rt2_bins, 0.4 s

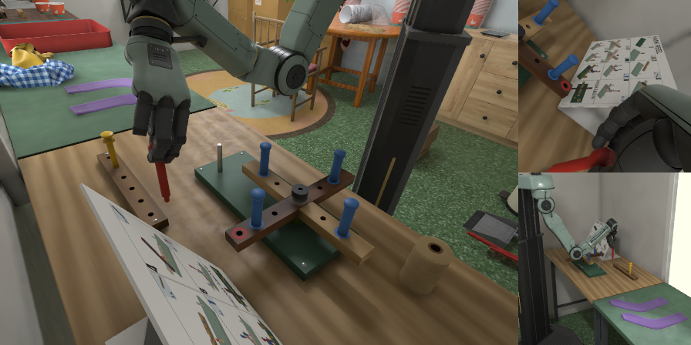R 308 516 180, 19 24 -95, -73 68 3, 20, tips 20 36 149, 31 76 150, 8 76 151, -13 50 70. Base. Camera 24 869 448, 23 -77 -59, -94 -32 5

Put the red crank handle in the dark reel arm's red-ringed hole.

0 62 143 147 125 130 141 243 128 130 127 128 127 127 128 127 127 128 129 127 128 128 128
